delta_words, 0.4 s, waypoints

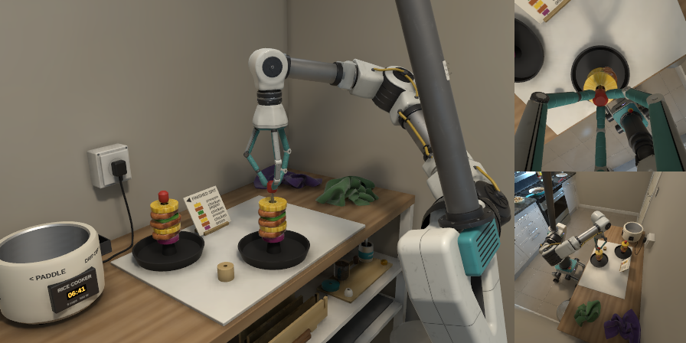R 23 385 1088, 0 100 0, 96 0 -28, 18, tips 0 -15 197, 13 8 198, -13 9 198. Base. Camera 1411, -1 31 95, 100 4 0

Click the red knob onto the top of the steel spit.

R left 1 down 20 open 26t500531487i456475474m543473474 B500500500
